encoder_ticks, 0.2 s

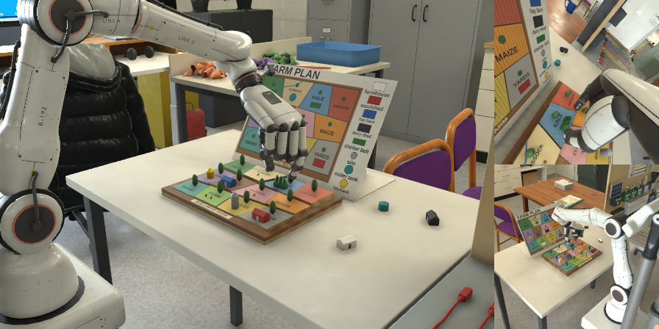R joints 1 12 97 -66 88 75, 593 -151 881, -1 -2 -100, 1 -100 2, 28, tips 21 32 177, 22 101 178, 9 61 103, -14 58 89, -31 56 82. Torso joints 315. Base. Camera -195 -837 1284, 66 67 -35, 71 -70 -1
2065,2188,3157,1302,3048,2901,28,21,32,177,22,101,178,9,61,103,-14,58,89,-31,56,82,315,0,0,2048

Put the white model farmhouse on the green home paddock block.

2093,2149,3182,1318,2992,2842,27,21,32,177,22,101,178,9,62,105,-14,58,92,-31,56,84,315,0,0,2048
